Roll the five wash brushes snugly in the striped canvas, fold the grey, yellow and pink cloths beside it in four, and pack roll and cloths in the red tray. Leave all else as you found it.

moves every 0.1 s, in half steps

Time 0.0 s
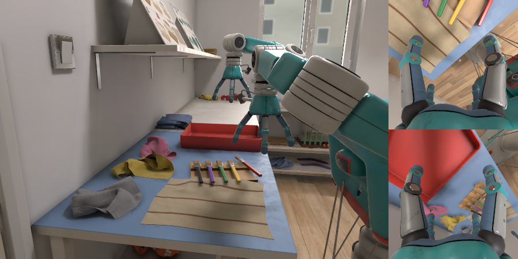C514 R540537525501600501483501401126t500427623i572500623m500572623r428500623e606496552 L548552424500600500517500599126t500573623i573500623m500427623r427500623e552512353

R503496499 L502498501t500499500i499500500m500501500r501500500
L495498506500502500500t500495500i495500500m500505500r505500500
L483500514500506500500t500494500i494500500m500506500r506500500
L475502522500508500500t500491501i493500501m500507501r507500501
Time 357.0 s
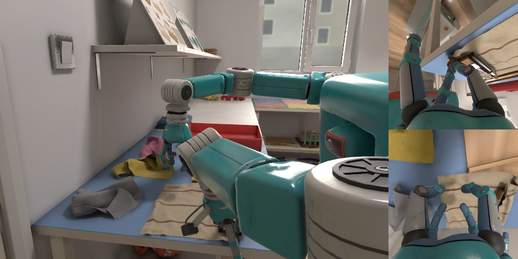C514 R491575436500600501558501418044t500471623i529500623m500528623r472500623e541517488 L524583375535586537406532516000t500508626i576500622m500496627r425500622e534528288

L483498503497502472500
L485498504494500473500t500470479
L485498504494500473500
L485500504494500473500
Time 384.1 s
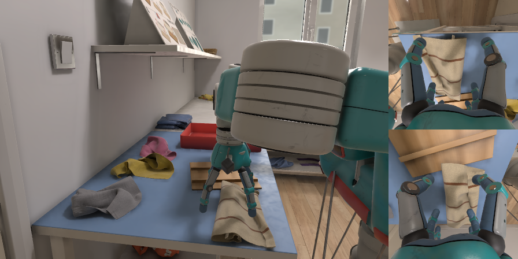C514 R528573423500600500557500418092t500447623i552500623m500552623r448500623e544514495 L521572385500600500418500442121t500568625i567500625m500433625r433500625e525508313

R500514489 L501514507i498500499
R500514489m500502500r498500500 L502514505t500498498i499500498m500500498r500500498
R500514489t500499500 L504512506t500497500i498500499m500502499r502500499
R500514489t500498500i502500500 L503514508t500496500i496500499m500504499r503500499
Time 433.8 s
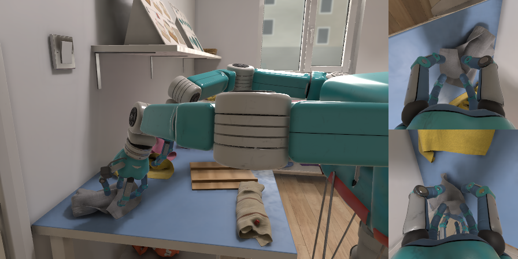C514 R471568435453588508549534420043t500472623i528500623m500528623r471500623e541514488 L457579401461590520411469466044t500528623i528500623m500471623r472500623e521522334

L477534518499528497500
L487528510498518499500
L497518503
L503512499
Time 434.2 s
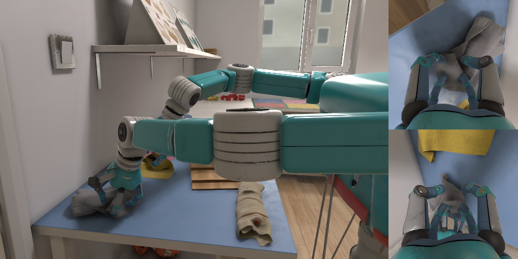C514 R471568435454588508549534420043t500472623i528500623m500528623r471500623e541514488 L453586404465591524407470478044t500528623i528500623m500471623r472500623e522527339

L503510499500500500500
L501508498
L500506500i501500500
Li501500500
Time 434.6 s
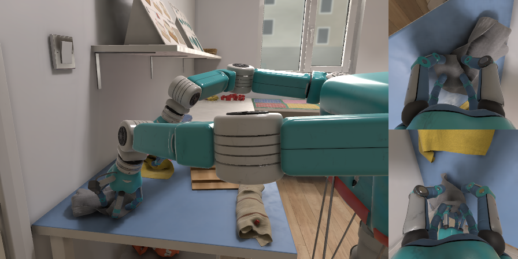C514 R471568435453588508549534420043t500472623i528500623m500528623r471500623e541514488 L453587404465591524407470478042t500528623i528500623m500473623r472500623e522528339

hold
hold
R517494501490498498500t500499500i501500500m500502500r499500500 L512506499500496500500i502500501m500497501
R533492499482496496500t500498500i503500500m500503500r498500500 L521508496500492500500
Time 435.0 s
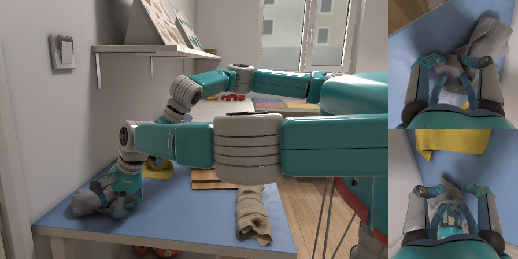C514 R474568435454589504550529419045t500471623i529500623m500529623r471500623e542514489 L454587404465591524407470477041t500528623i526500622m500474622r472500623e522528339

R539490502478494495500 L525508494500490500500i503500501
R539492502476494494500t500497500i503500500m500503500r497500500 L526506492500490500500i505500502m500494502
R538492504476494494500r498500500 L526506492498490499500
R540492504478494495500t500497500i502500500m500502500r498500500 L526506492499490497500i506500502m500493502
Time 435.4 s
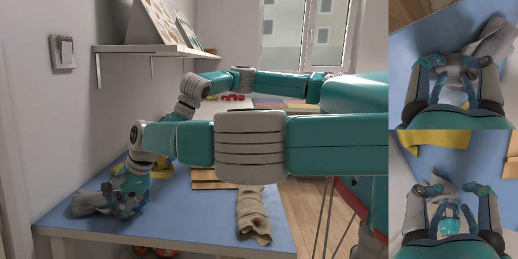C514 R482567435458590487555513417051t500468623i532500624m500532623r468500623e546516500 L459587403463591521409470470040t500528623i526500622m500475622r472500623e521526334

R540490504478494495500 L526508492499490497500i507500502m500492502
R537490505477494492500t500498500i502500500m500502500r498500500 L524508491498488495500m500492502
R536490507477494492500 L523508493495490491500i508500502m500491502
R536490507478494495500t500498500i502500500m500502500r497500500 L523508493492490488500i509500502m500491502
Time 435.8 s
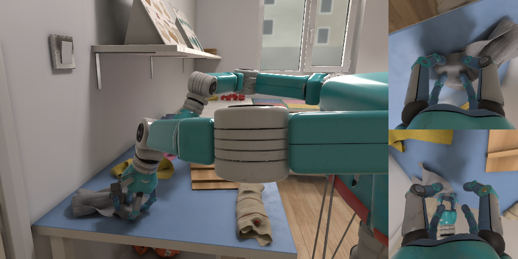C514 R490565436464588470558497419054t500466623i533500624m500534623r467500623e551518510 L463588401465592517411473464042t500528623i527500622m500473622r472500623e521525333

R538490508478494495500r498500500 L523508493493490486500m500491502
R537488510476494494500t500498500i503500500m500502500r498500500 L523510493493490486500m500491502
R537488510477494492500m500502500 L523510493493490486500i508500502
R537490510477494492500t500498500i503500500m500503500r498500500e532506536 L523510493493490486500m500491502
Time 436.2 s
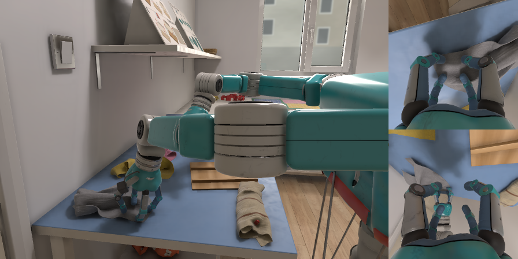C514 R498563438470584454561480423058t500464623i536500624m500536623r465500623e557521519 L467588400474596510411480459043t500528623i529500623m500472622r472500623e521524335

R536488512478494495500r498500500e536508538 L523510493495490487500
R534488513478494495500t500498500i502500500m500503500r497500500 L523510493495490487500i507500503m500492503
R536488514477494492500m500502500 L523512493496490485500
R536488514477494492500t500498500i502500500m500502500r497500500 L523512493496490485500
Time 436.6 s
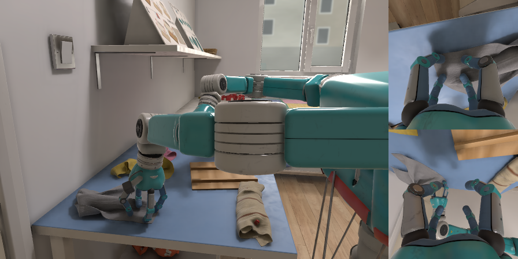C514 R505561440476576440563465430063t500462623i538500624m500538623r462500623e565524527 L471588399483598506413487453044t500528623i529500623m500471623r472500623e521524336

R535488515478494495500t500498500 L526512492496490485500
R533488515478494495500t500497500i503500500m500502500r498500500 L526512492493490486500i507500502
R533488515478494495500t500498500 L523512493495490487500
R533488515476494494500t500498500i503500500m500503500r498500500 L523514493496490485500
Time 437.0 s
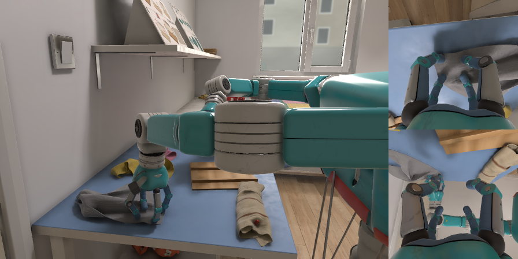C514 R513558443481566427564452440067t500460623i540500624m500540623r460500623e573527533 L475589397492600502415495447044t500528623i529500624m500471624r472500623e522524338

R535488515477494492500r498500500 L524514491496490485500
R530488516479496493500 L524512491497490488500
R517490510488498497500 L516512494497494492500i506500501
R507494503496498500500 Lm500494501
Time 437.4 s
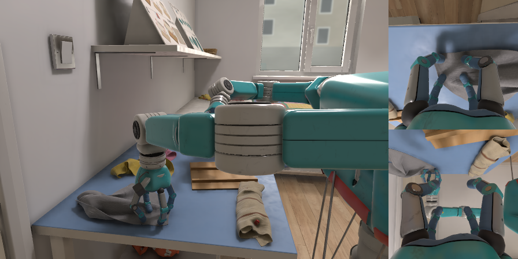C514 R518556446485557419563443448069t500459623i542500624m500542623r459500623e580531537 L479589396500600500418500442045t500528623i530500624m500470624r472500623e522525338

hold
L505510498i505500501
Lr499500500
R501498498 L506510496i502500501m500498501r501500500
L506514496t500493498i489500497m500511497r511500497
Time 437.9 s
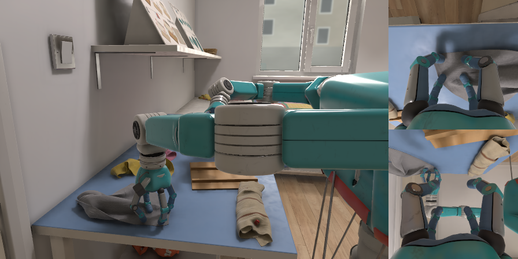C514 R518556446486557419563442448070t500459623i542500624m500542623r459500623e580531537 L479589396500600500418500443045t500528623i530500623m500470623r472500623e522525338

L507518494t500485495i478500491m500522491r522500491
Lt500478490i468500484m500532484r531500484
Lt500482492i474500486m500526486r525500486
Lt500489496i484500492m500516492r516500492
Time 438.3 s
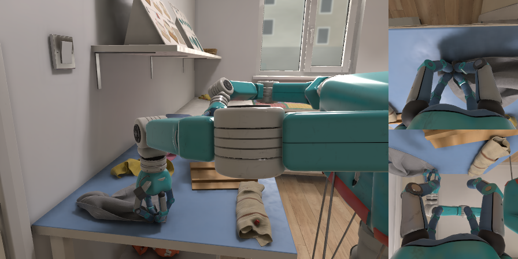C514 R518556446486557419563442448070t500459623i542500624m500542623r459500623e580531537 L479591395500600500418500443007t500511616i510500615m500490615r491500615e522526338

L504504500500498500500t500496500i490500497m500510497r510500496
Lr510500496
Li490500496
Lt500495498i488500494m500512494r512500494
Lt500494498
Lt500492496i484500491m500516491r515500491
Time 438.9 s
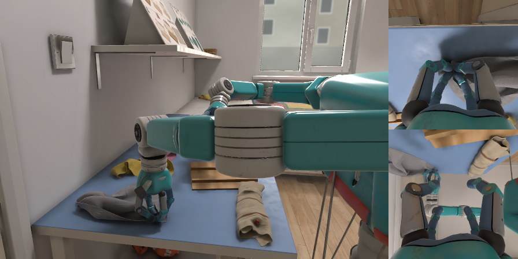C514 R518556446486557419563442448070t500459623i542500624m500542623r459500623e580531537 L479590395499600500419499442006t500510618i510500618m500490618r492500618e522525338

R500498500 Lt500490495i482500489m500518489r518500489
Lt500489494i481500488m500519488r519500488
hold
Lm500520487r519500487
Li480500487
hold
L503510499
Lt500488493
hold
L503512499
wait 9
R491502496510492502500i499500500m500499500r501500500 L506508501499502497500
R483504490518484504500 L509502500
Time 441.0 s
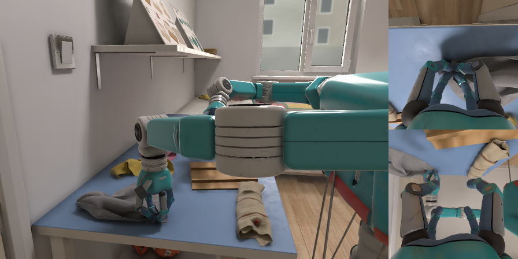C514 R516557445488561421566446448069t500459623i541500624m500541623r459500623e578531536 L479590396500600500418500443006t500510618i509500618m500490618r492500618e522525338

R480504487522480505500t500505500i493500499m500493499r507500499 L517494497r520500487
R481504489521480507500t500502500i497500500m500497500r502500500e456484472 L525486494
R481502489521480507500t500507499i490500498m500490498r510500498 L537482490m500521486
R482502487521482507500t500501500i500500501m500500501r500500501 L548482486r520500486
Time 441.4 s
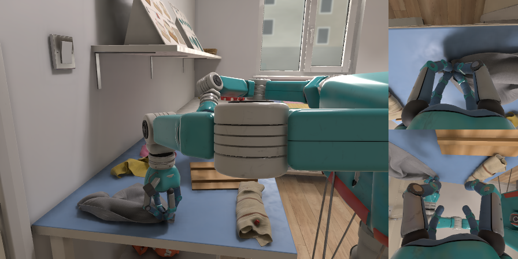C514 R512559443496572430576457451059t500463623i535500623m500535622r465500622e569528530 L485588394500600500418500443006t500510619i510500619m500490619r492500619e521524333

R482504487521482507500i501500500m500501500r499500500 L558486482
R482504487522480505500t500499501i502500501m500502501r498500501 L565490481i479500486e502480457
R481504489524480506500i501500500r499500500 L570494481
R482504487523480508500i498500500m500499500r501500500 L570494481t500487493
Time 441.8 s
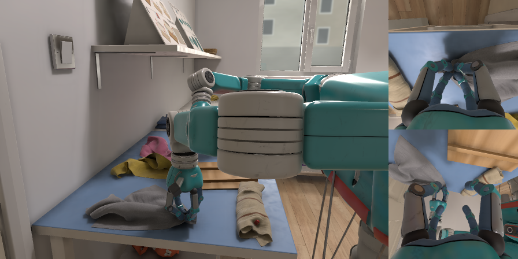C514 R508560441502582443584468457061t500463623i537500623m500537623r463500623e560525522 L499587390500600500418500443006t500510619i509500619m500490619r492500619e522520324

R482504487521482507500t500505499i493500499m500493499r507500499 L565498481
R482504487521482507500t500501500i499500500m500499500r501500500 L555498485t500487492r521500485
R482504487521480507500t500505499i494500499m500494499r506500499 L535498491m500522485
R482504487521480507500t500501500i499500500m500500501r501500500 Li478500485r522500485
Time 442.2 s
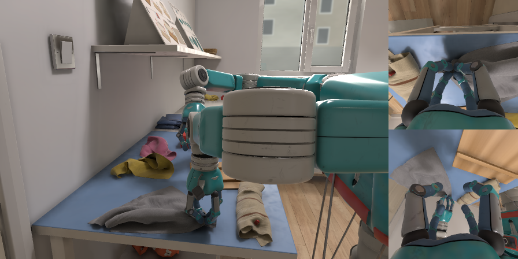C514 R504562439505590457592479466053t500466623i532500623m500533623r467500623e553523514 L508587388500600499418500443006t500509619i509500619m500490619r492500619e522518319

R481504489521480507500i501500500r500500501 L503498499501500498500
R483506488522482505500i499500500m500500501r500500501 Lt500487492
R484504486521482507500i501500500
R482504487523480508500 Lt500486491r522500484
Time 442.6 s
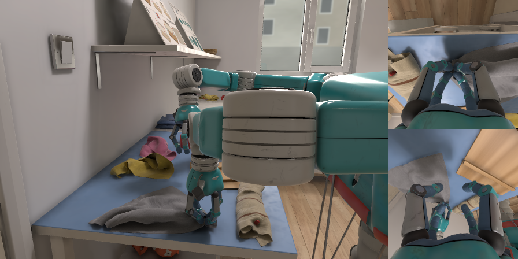C514 R500564436505596472597488477053t500467623i532500623m500532624r468500624e548520505 L508587388501600500418501443006t500509619i509500619m500490620r492500619e522519318

R482504487523480508500t500504499i495500499m500493498r506500498 Lm500523484
R482506487521480507500t500503500i498500500m500498499r502500499
R482506487521480507500t500505499i493500499m500492498r508500498
R483504488522482505500t500501501i500500501m500501501r500500501
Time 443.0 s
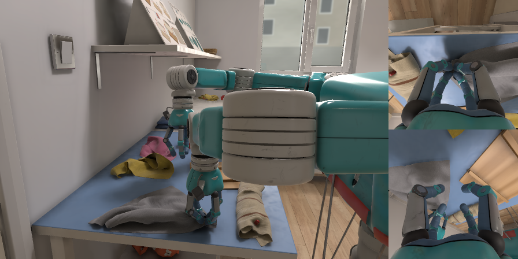C514 R495565434503599488599495490044t500471622i528500622m500527622r472500622e544517495 L508587388501600500418501443006t500509619i509500619m500490620r492500619e522519318

R484504486522482505500t500503499i494500499m500494499r505500499
R483504488519482506500t500499501i502500501m500503501r497500501
R490502493513488506500
Rt500499501r497500501
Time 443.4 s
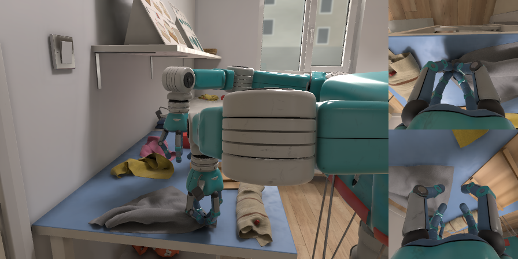C514 R492567433500600500600500501045t500470623i529500623m500528623r471500623e541515487 L508587388501600500418501443006t500509619i509500619m500490620r492500619e522519318

L502496501
hold
hold
hold
R491516496500504500500
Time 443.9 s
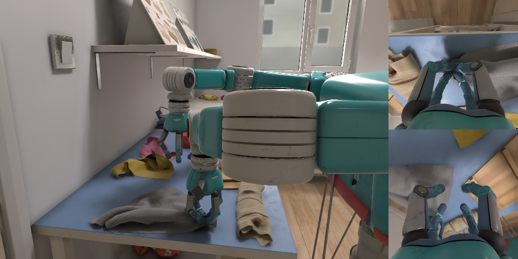C514 R492567433500600500600500500046t500470623i530500623m500530623r471500623e541515487 L508587388501600500418501443006t500509619i509500619m500490620r492500619e522519318

R482536492500506500500i499500500
R478548490500506500500
R480548491500506500500e496524479
R484548493500506500500e496522479
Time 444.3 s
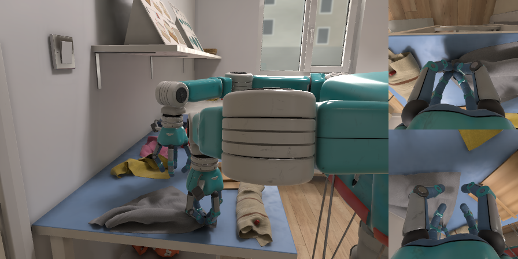C514 R487577431501600500600499495046t500470623i529500623m500530623r471500623e540520482 L508587388501600500418501443006t500509619i509500619m500490620r492500619e522519318

R487548494500508500500t500501500m500499500r501500500
R491548496499508502500
R495548498499506502500
R498536499
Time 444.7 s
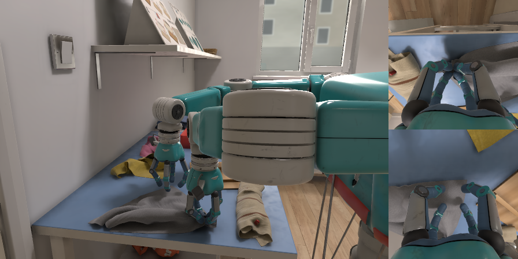C514 R485588430500600500600500491044t500471623i529500623m500529623r471500623e539526479 L508587388501600500418501443006t500509619i509500619m500490620r492500619e522519318

R500524500500502500500
R503512499
R503508499
R503504499
hold
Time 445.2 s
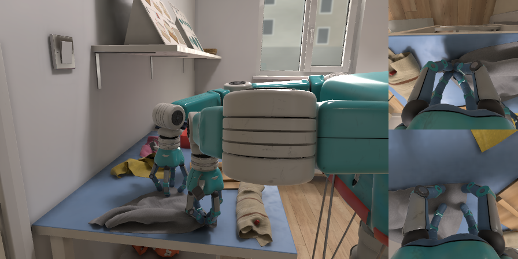C514 R485591430500600500600500490044t500471623i529500623m500529623r471500623e539528478 L508587388501600500418501443006t500509619i509500619m500490620r492500619e522519318

Rt500501500
Rt500506498i492500498m500492498r508500498
Rt500512496i484500494m500484494r516500494
Rt500514495i479500492m500480492r520500492
Rt500509497i487500495m500487495r513500495
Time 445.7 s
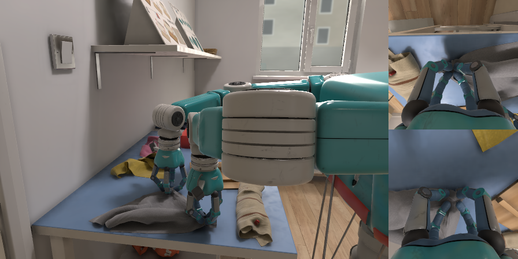C514 R485592430500600500600500490017t500483619i513500618m500514618r487500618e539529478 L508587388501600500418501443006t500509619i509500619m500490620r492500619e522519318

Rt500503500i497500500m500497500r503500500
R500496500t500499501i503500502m500502502r498500502
Rt500495502i507500504m500507504r493500504
Rt500492503i511500505m500511505r489500505
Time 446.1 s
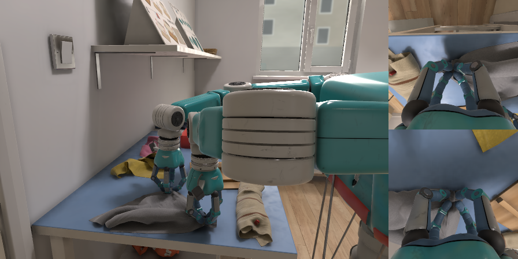C514 R485591430500600500600500490019t500483620i515500620m500515620r485500620e539529478 L508587388501600500418501443006t500509619i509500619m500490620r492500619e522519318

Rt500492503i511500504m500511504r489500504
Rt500492503
Rt500494502i506500502m500506502r495500501
Rt500501500i498500500m500498500r503500499
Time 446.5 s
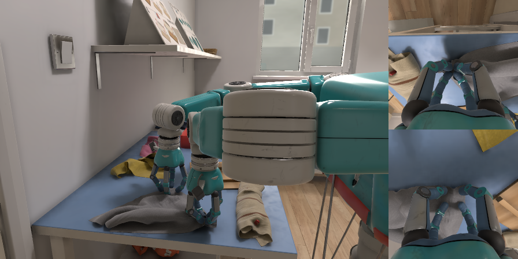C514 R485591430500600500600500490034t500476623i523500622m500523622r476500623e539528478 L508587388501600500418501443006t500509619i509500619m500490620r492500619e522519318

Rt500507498i490500497m500490497r511500497
Rt500514495i481500492m500481492r520500492
Rt500514493i480500490m500480490r520500490
Rt500513494i482500490m500482490r518500490
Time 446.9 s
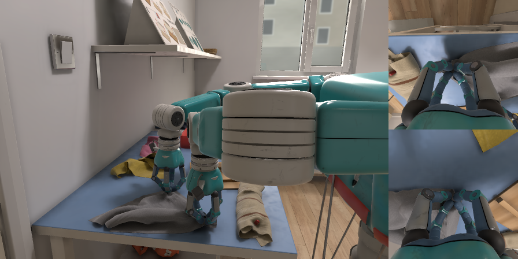C514 R485591430500600500600500490008t500488618i509500617m500509617r494500616e539529478 L508587388501600500418501443006t500509619i509500619m500490620r492500619e522519318

Rt500505499i493500498m500492497r507500498
Rt500504499i492500497m500491496r504500499
Rt500504499i492500497m500492497
Rt500508496i486500492m500486492r509500495
Ri487500493m500487493r508500496
Rt500512493i481500488m500481488r514500491
Rt500513492i480500486m500479486r515500489
R502500501i479500486r516500489
Rt500513492
R502502501m500479485
Rm500478485r516500488
Rt500514492
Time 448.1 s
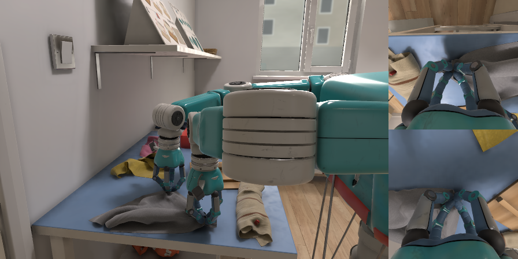C514 R485591430500600500600500490005t500491620i509500619m500509619r496500617e539529478 L508587388501600500418501443006t500509619i509500619m500490620r492500619e522519318

Ri478500485
R502504501t500514491r517500488
hold
hold
Rm500477484
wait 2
R502500501 L502482496
R506492501500502500500i477500484 L504464491
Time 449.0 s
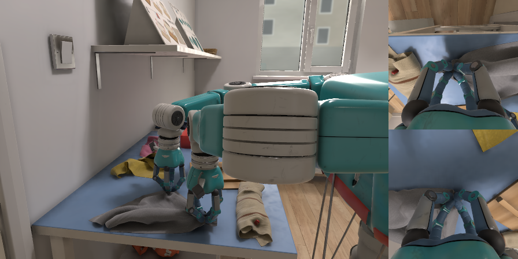C514 R485591430500600500600500490005t500491620i509500619m500509620r496500617e539529478 L509585387501600500418501443006t500509619i509500619m500490620r492500619e522518318

R520480500500512500500t500514491 L508456488
R538468499500524500500r517500487 L512458488
R547462499500528500500r517500487 L512458488
R547464497500530500500e507474534 L511458490
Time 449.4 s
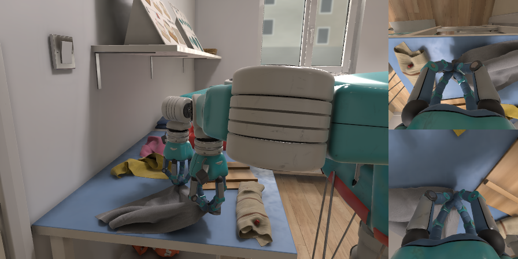C514 R493585430500600500597500474004t500491620i509500619m500508620r497500617e540526484 L511576385501600500418501443006t500509619i509500619m500490620r492500619e523513315

R547466497500530500500 L511458490
R548464495500530500500 L511458490
R548464495500528500500t500514491 L511458490
R545464496501528498500 L510458491
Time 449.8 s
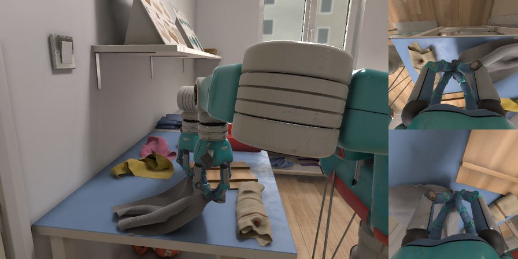C514 R503578429500600500589500454004t500491620i509500619m500508620r497500617e542521490 L513568383501600500418501443006t500509619i509500619m500490620r492500619e525508312

R544462495499530497500 L510458491
R544458495498530499500 L510458491
R541456496500530500500 L510458493
R539456496500530500500 L509456495
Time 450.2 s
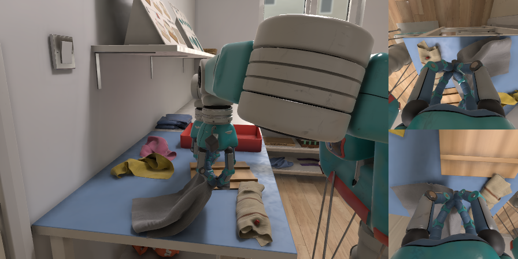C514 R511570428500600500576500435004t500491620i509500619m500508620r497500617e543516494 L514559381501600500418501443006t500509619i509500619m500490620r492500619e526504310

R535452496500530500500 L507458494
R535450496500530500500e506464505 L507458494
R532450497501526498500 L509456495499500502500
R529450498501522498500 L508456497
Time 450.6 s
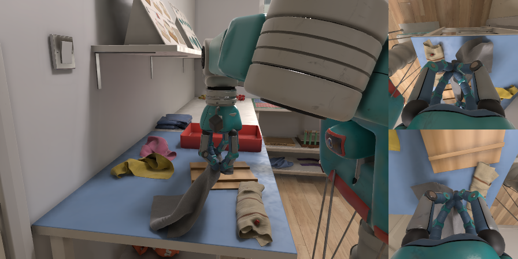C514 R518560427500600500561500421004t500491620i509500619m500508620r497500617e545509495 L516550380500600500418500443006t500509619i509500619m500490620r492500619e528499309

R526450496500514500500 L506458496
R523446497 L504456495
R523444497 L506456496
R519444497 L505456498
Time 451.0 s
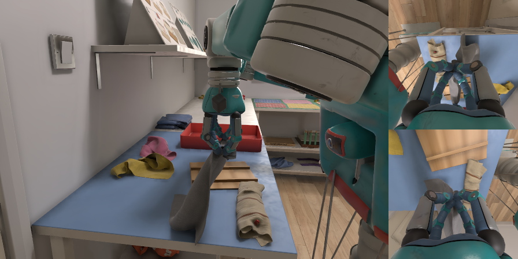C514 R523549427500600500558500418003t500491620i509500619m500508620r497500617e546503496 L517541379500600500418500443006t500509619i509500619m500490620r492500619e529495308

R516444498 L505458498
R516442498 L505456498
R516442498 L507456499
R512442497 L505456498
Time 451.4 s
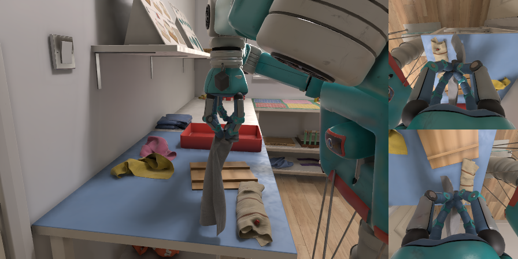C514 R526537427500600500558500418003t500491620i509500619m500508620r497500617e547498495 L518533379500600500418500443006t500509619i509500619m500490620r492500619e531491309

R510442498 L504456500
R509446500e511470494 L503460499
R507466499e509478495 L504474500e507488503
R504486500 L503488499
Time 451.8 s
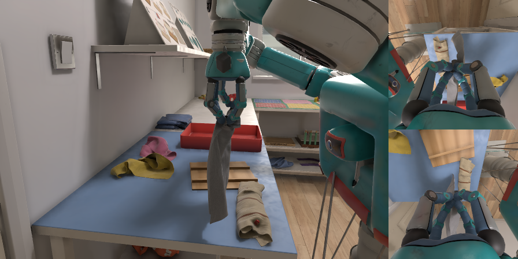C514 R527528426500600500558500418003t500491620i509500619m500508620r497500617e549492494 L518526379500600500418500443006t500509619i509500619m500490620r492500619e532488310

hold
L502500501500498500500
hold
L503498499
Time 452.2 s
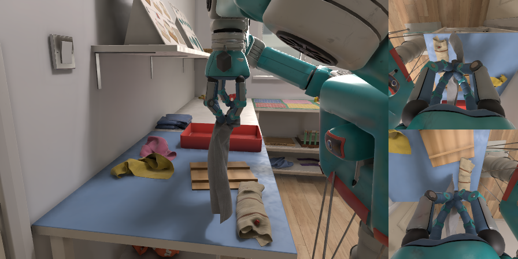C514 R527528426500600500558500418003t500491620i509500619m500508620r497500617e549492494 L518526379500600500418500442006t500509619i509500619m500490620r492500619e533487310

hold
hold
hold
hold
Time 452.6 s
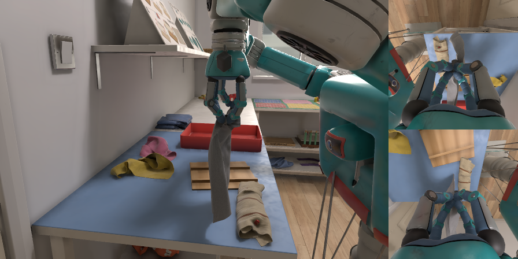C514 R527528426500600500558500418003t500491620i509500619m500508620r497500617e549492494 L518526379500600500418500442006t500509619i509500619m500490620r492500619e533487310

hold
hold
hold
hold
